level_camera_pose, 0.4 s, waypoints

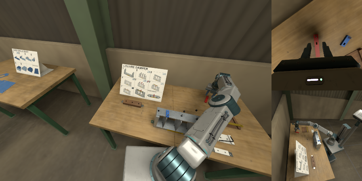R 697 624 586, 18 98 12, 75 -6 -66, 36. Base. Camera 680, 0 69 72, 100 0 0
R674656396518598512575494434036 B500500500

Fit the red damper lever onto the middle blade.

R674665397518598512575494434036
